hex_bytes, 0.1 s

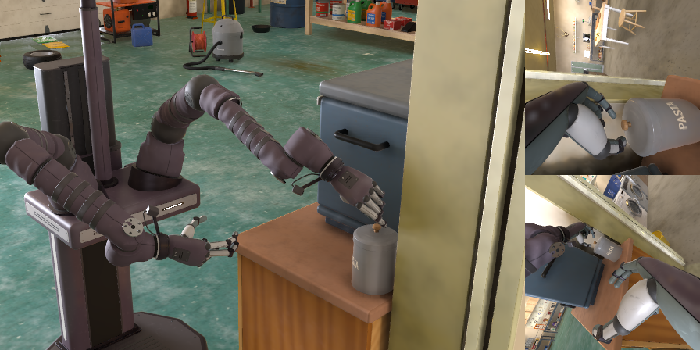R -109 781 1554, 53 0 85, 81 28 -51, 81, tips 15 -6 140, 23 90 141, 6 90 141, -9 32 70, -23 32 63. L 276 732 1506, 64 74 21, -39 7 92, 21, tips 14 -15 139, 15 -68 141, 7 -35 71, -9 -35 62, -23 -34 56. Camera 912, 0 38 93, 100 0 0

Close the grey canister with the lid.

8017FF80480080080049E8008008008008008008008008008008008008008008007CC84A735800800800CC28008008008008008007FA7FA81880080A81E7FF80B819
